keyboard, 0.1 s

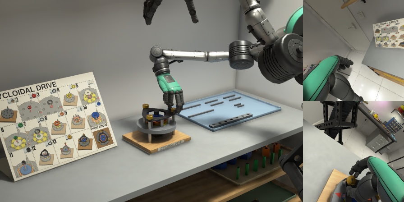R 84 643 1711, -1 100 0, 54 1 -84, 29, tips 15 25 124, 24 69 125, 6 69 125, -10 40 66, -22 39 60. L 51 207 1198, 0 100 -1, 100 0 3, 96, tips 15 12 123, 21 -106 124, 4 -106 125, -13 -107 122, -28 -104 102. Base. Camera 1572, 0 34 94, 100 0 0

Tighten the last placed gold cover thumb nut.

R> w1 e1 x9
